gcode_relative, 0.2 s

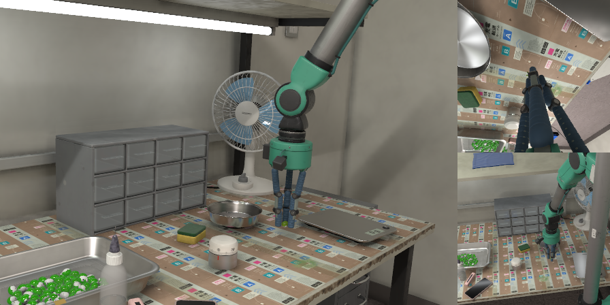R 344 651 58, 0 0 -100, 28 -96 0, 20. Camera -841 886 450, 98 -7 -19, -6 -100 5

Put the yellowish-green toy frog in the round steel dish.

G91 G1 X30.8 Y25.1 Z13.4 A-0.1 B-0.1 C10.4 S9.7
